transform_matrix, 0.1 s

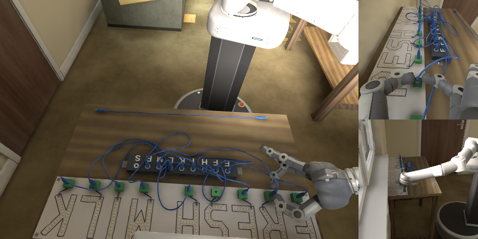R 639 250 55, 24 -76 -61, -96 -29 -2, 15, tips 0 -20 158, 30 121 161, 0 18 160, -30 125 157. Base. Camera 892 53 645, -54 -19 -82, -35 94 2
matrix: 0.166 -0.956 0.241 0.639 -0.585 -0.292 -0.757 0.250 0.794 -0.015 -0.608 0.055; gripper: 0.015; thumb: 0.000 -0.020 0.158; index: 0.030 0.121 0.161; middle: 0.000 0.018 0.160; ring: -0.030 0.125 0.157
base: 0.000 0.000 0.000

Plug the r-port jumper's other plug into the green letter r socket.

matrix: 0.166 -0.956 0.241 0.638 -0.584 -0.292 -0.757 0.250 0.794 -0.016 -0.607 0.055; gripper: 0.014; index: 0.030 0.126 0.156; middle: 0.000 0.017 0.160; ring: -0.030 0.124 0.157
